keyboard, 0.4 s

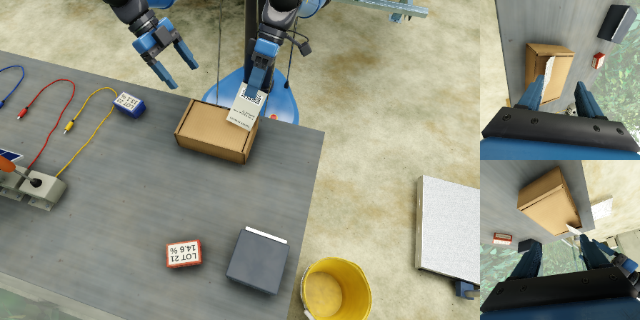R -147 535 508, 53 76 -37, 58 0 82, 70. L 32 564 481, -31 78 -55, -19 -62 -76, 57. Base. Camera 1537, 0 90 45, 100 0 0

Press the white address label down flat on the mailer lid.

L> d1 f7 w8 x47
